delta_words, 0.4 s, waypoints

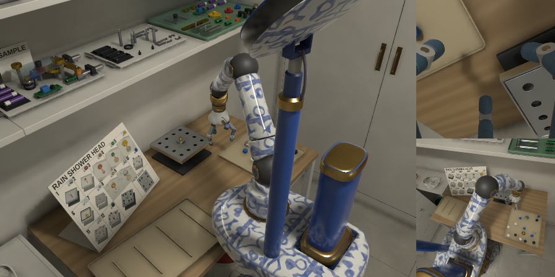R 29 1002 1387, -1 100 1, -99 -1 16, 88, tips 0 -57 147, 44 26 147, -42 24 147. Base. Camera 1118, -1 59 81, 100 2 0

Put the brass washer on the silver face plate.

R right 98 down 27 near 7 cw 9 close 32t500514498i484490486m514492488 B500500500
